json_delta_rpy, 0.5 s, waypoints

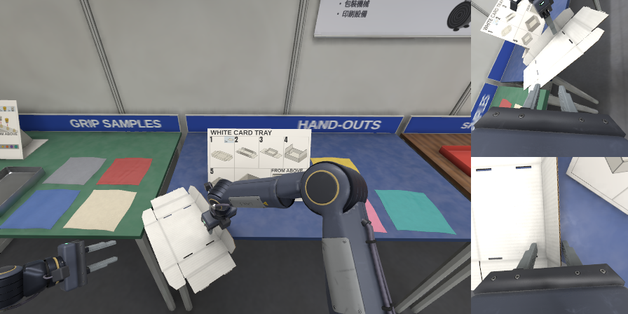R 537 68 833, 21 13 -97, 59 -81 2, 50. L 408 372 891, 64 -60 -48, -68 -14 -72, 37. Base. Camera 59 3 1511, 80 0 -61, 0 -100 0

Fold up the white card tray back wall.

{"right": {"position": {"x": 0.2, "y": -0.5, "z": -0.7}}, "left": {"position": {"x": 11.4, "y": -17.4, "z": -46.1}, "rotation": {"roll": 4.7, "pitch": -29.7, "yaw": -16.3}}, "base": {"forward": -0.1, "left": 0.0, "turn_left": 0.0}}
